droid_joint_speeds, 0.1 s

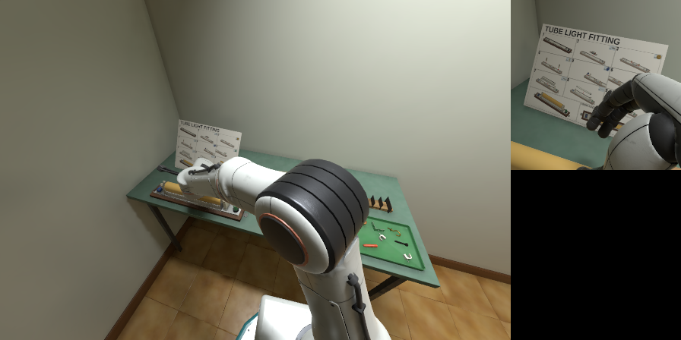R joints -56 22 105 -89 28 132, 530 565 178, 17 50 -85, 98 -10 14, 55, tips 21 28 177, 33 104 178, 9 105 178, -14 57 93, -30 56 84. Torso joints 478. Base. Camera 23 176 751, 73 15 -67, 20 -98 0

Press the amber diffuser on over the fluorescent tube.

done
